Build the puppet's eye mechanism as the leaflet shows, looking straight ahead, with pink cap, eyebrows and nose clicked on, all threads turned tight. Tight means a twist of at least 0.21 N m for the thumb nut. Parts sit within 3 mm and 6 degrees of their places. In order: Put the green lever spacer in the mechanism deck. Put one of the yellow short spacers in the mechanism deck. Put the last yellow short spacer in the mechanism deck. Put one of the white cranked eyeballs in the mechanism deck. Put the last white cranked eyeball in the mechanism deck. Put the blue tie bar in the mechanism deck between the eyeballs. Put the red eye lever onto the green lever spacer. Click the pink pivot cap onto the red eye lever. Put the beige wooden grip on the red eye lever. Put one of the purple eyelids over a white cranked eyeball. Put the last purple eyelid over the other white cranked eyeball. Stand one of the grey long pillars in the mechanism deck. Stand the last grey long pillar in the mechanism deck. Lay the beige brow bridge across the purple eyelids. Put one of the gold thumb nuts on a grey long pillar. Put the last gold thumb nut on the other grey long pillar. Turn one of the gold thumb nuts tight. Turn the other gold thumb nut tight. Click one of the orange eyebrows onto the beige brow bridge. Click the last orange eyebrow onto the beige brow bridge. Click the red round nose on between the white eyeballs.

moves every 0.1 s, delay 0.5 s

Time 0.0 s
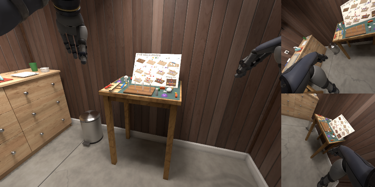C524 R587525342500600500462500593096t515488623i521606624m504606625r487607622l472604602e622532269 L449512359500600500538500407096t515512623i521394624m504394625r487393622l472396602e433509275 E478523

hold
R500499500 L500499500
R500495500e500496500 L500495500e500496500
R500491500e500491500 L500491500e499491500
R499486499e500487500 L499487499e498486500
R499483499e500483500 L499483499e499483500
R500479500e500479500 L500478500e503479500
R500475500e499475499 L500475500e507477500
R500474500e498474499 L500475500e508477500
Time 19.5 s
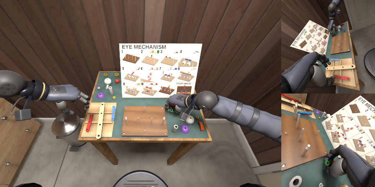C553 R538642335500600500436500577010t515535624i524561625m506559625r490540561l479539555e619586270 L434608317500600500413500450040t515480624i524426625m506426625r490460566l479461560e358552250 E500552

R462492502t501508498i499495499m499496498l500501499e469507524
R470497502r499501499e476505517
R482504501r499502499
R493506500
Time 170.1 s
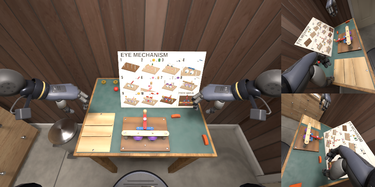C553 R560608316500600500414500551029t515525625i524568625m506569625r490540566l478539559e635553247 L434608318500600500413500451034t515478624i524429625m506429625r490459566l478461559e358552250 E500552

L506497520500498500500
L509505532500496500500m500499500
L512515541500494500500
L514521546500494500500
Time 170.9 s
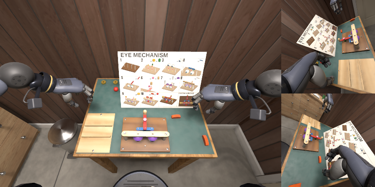C553 R560608316500600500414500551029t515525625i524568625m506569625r490540566l478539559e635553247 L438610330500600500416500446037t515479624i524427625m506427625r490459566l478461559e362557263 E500552

L513522546501494500500
L513523547501494500500
L513522547501493500500
L514522547501493501500
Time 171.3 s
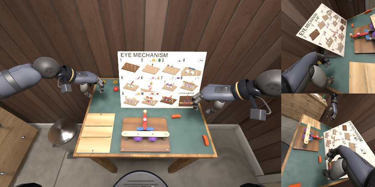C553 R560608316500600500414500551029t515525625i524568625m506569625r490540566l478539559e635553247 L444618347500600499421500439037t515479624i524427625m506427625r490459566l478461559e368563275 E500552

L514522546501494501500
L513521542501495500500
L510520536501495500500
L506518525501496500500
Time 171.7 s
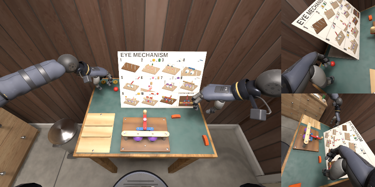C553 R560608316500600500414500551029t515525625i524568625m506569625r490540566l478539559e635553247 L450628367500600499426500432037t515479624i524427625m506427625r490459566l478461559e379568290 E500552

L503515513
L500509505
hold
L500499500
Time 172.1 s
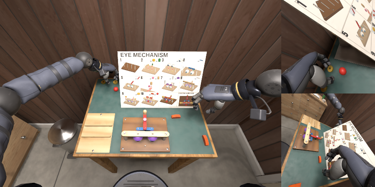C553 R560608316500600500414500551029t515525625i524568625m506569625r490540566l478539559e634553247 L456637386500600499432499426037t515479624i524427625m506427625r490459566l478461559e395574302 E500552

hold
L500500500
L499503501e501498501
L499506502
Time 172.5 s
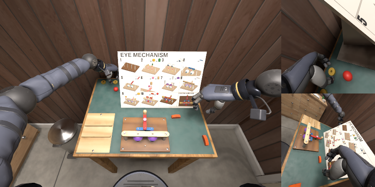C553 R560608316500600500414500551029t515525625i524568625m506569625r490540566l478539559e634553247 L457642391500600499434500425037t515479624i524427625m506427625r490459566l478461559e403578306 E500552

L500509501
L501512500
L500510500
L500505500
